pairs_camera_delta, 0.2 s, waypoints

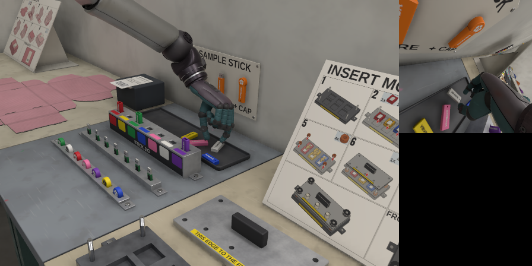R 38 8 949, -9 98 18, 93 15 -34, 13, tips 15 27 124, 15 67 125, 6 44 74, -9 40 66, -21 39 60. Base. Camera 447, 1 -91 -42

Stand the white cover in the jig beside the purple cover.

position x=+4 y=+4 z=-1 rotation rx=+0.7 ry=+2.0 rz=+1.7 grip=+1 thumb thumb_x=+0 thumb_y=+0 thumb_z=+0 index index_x=+0 index_y=+0 index_z=+0 middle middle_x=+0 middle_y=+0 middle_z=+0 ring ring_x=+0 ring_y=+0 ring_z=+0 little little_x=+0 little_y=+0 little_z=+0 | base forward=+0 left=+0 turn_left=+0.0
